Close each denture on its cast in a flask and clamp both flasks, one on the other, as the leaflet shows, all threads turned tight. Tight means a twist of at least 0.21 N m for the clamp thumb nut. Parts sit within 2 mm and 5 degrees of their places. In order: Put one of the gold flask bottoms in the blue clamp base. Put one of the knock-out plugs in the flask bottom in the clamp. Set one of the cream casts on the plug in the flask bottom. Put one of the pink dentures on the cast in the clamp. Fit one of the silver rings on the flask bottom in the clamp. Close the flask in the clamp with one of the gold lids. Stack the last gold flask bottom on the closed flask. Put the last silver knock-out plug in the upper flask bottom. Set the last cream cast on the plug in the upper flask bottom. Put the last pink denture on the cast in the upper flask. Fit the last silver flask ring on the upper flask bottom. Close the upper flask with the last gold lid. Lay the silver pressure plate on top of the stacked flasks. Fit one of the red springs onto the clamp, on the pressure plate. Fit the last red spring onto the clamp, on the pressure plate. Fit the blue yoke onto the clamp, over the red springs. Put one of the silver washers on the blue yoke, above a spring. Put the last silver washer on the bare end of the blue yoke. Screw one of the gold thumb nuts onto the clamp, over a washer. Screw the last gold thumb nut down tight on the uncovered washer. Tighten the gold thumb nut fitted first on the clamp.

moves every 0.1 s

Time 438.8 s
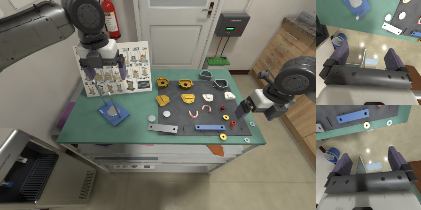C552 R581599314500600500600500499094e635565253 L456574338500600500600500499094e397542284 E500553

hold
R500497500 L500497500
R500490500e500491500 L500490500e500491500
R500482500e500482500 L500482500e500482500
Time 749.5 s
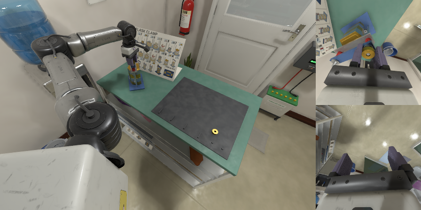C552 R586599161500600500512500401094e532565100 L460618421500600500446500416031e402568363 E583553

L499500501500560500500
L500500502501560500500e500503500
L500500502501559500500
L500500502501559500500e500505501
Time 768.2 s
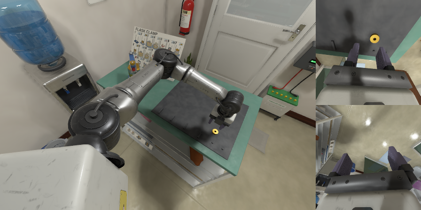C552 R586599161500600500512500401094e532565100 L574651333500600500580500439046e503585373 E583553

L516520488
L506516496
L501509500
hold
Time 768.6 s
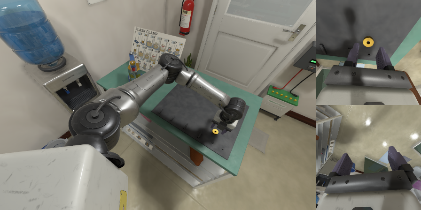C552 R586599161500600500512500401094e532566100 L577657331500600500580500439046e509589369 E583553

hold
hold
hold
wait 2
L500506500
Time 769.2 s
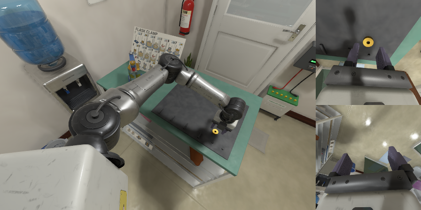C552 R586599161500600500512500401094e532566100 L577657331500600500580500439046e508589369 E583553

L499513500
L499520500
L500523501
L500520501
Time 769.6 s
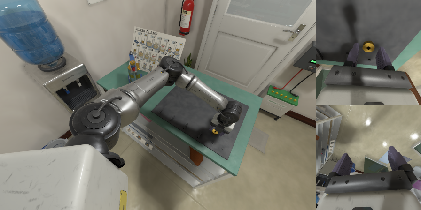C552 R586599161500600500512500401094e532566100 L577665331500600500580500439046e509592368 E583553

L500514500
L500508500
hold
hold
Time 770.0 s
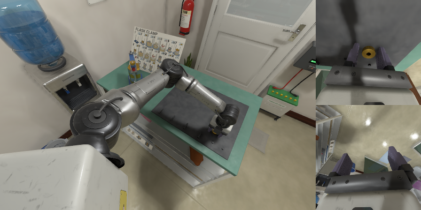C552 R586599161500600500512500401094e532566100 L577669331500600500579500439046e509594367 E583553

L500499500500500500460
L500499500500500500460
L500500500500500500460
hold
L500500500500500500462
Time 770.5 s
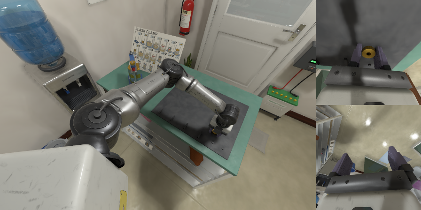C552 R586599161500600500512500401094e532566100 L577668331500600500579500439032e509594367 E583553

hold
hold
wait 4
L500493500
L499484500500499500500
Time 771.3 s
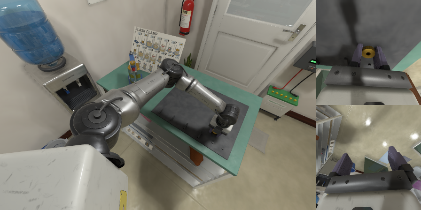C552 R586599161500600500512500401094e532565100 L577668331500600500579500439031e509594367 E583553

L496471504500493500500
L490462510500486501500
L483460518500476501500
L477464523500467500500
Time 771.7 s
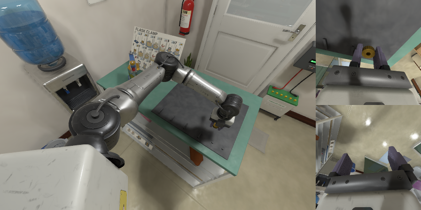C552 R586599161500600500512500401094e532566100 L573653335500600500590500457031e503587372 E583553

L474470526500463500500
L473474526500461500500e467483515
L472475527500460501500
L472476527500459500500
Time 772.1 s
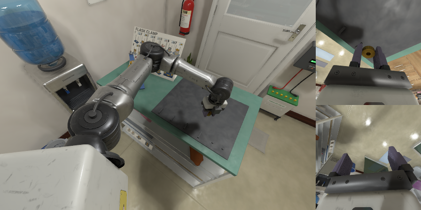C552 R586599161500600500512500401094e532566100 L561640346500600500599500514031e488581379 E583553

L471477527500459500500
L471477528500459500500
L472477528500459500500
L472477527500459500500
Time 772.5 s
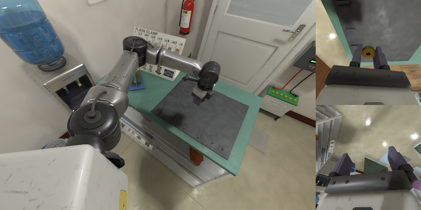C552 R586599161500600500512500401094e532566100 L549630358501600500572499569031e471577383 E583553

L472477527500459501500
L472478527499459501500
L472479528500459500500
L471480528500459500500
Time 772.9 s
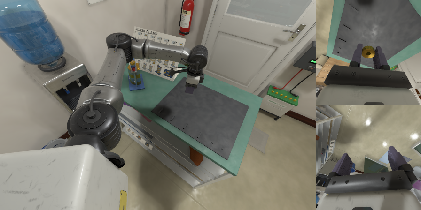C552 R586599161500600500512500401094e532566100 L537621371500600500518500598031e456574384 E583553

L471481527500459500500
L471482527500459500500
L472485528500459501500
L472486528500459501500e474500495
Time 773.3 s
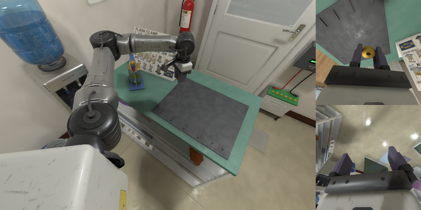C552 R586599161500600500512500401094e532566100 L524613382500600500458500591031e442571382 E583553

Re500497500 L472487528500459500500e476502494
L471489527501459500500
L472491527501460500500
L472492528500460501500
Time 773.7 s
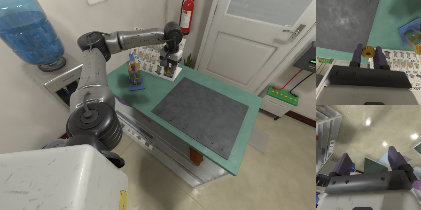C552 R586600161500600500512500401094e532565100 L512609394500600500413500549031e432571379 E583553

L472492528500459500500e483499494
L471494528500459500500e484501494
L471497527500459500500e485500494
L471498527500459500500e486498494
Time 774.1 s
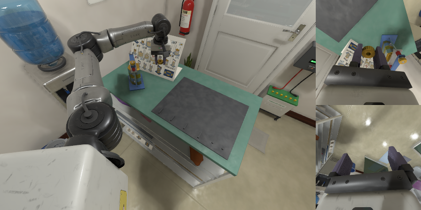C552 R586599161500600500512500401094e532565100 L501606405500600500400500497031e424571377 E583553

L472499527500459500500e488500495
L472500528500459501500
L472501527501459501500
L471502527501459500500
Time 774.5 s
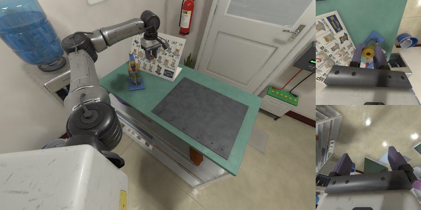C552 R586600161500600500512500401094e532565100 L487606419500600500426500433031e419571374 E583553

L471502527500460500500e494500497
L471503528500459500500e497502499
L472503528501459500500e499502500
L472503527501459500500e499499500
